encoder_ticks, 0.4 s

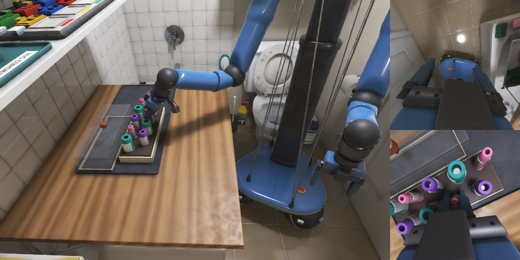R joints 32 17 94 -23 -92 46, 474 -568 85, 6 -50 -87, -99 -12 0, 25. L joints -9 15 98 0 -113 9, 510 150 55, 0 0 -100, 0 -100 0, 94. Torso joints 668. Camera 1078 -10 683, -66 -37 -66, -46 89 -4
2416,2244,3122,1788,1005,2573,25,1949,2215,3162,2048,767,2147,94,668

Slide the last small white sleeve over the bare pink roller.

2431,2224,3150,1827,1033,2478,22,1949,2215,3162,2048,767,2147,94,668
